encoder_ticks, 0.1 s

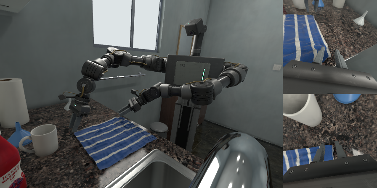R joints 100 32 -121 59 -56 5 -43, 727 -422 39, 36 -10 -93, -28 -96 0, 33. L joints 76 -22 -100 80 -31 -50 -66, 469 -328 39, 55 -64 -54, -76 -66 0, 33. Torso joints 743. Camera 1088 99 396, -86 -41 -29, -45 89 7
3185,2417,669,2718,1410,2102,1563,33,2918,1802,910,2959,1695,1481,1292,33,743

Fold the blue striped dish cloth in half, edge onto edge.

3166,2420,672,2725,1425,2087,1567,30,2908,1800,878,2944,1734,1488,1279,31,743
